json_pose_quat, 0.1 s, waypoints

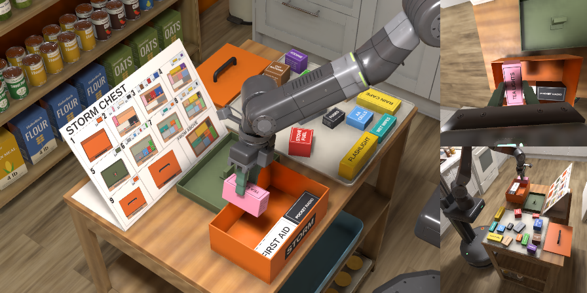R 488 362 180, 1 21 -98, 0 -98 -21, 37. Camera -40 1092 1215, 44 -54 -71, -80 -60 -4
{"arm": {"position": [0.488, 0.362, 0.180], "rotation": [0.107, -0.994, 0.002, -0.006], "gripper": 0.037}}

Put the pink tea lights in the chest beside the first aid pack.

{"arm": {"position": [0.477, 0.411, 0.173], "rotation": [0.119, -0.993, 0.002, -0.005], "gripper": 0.031}}
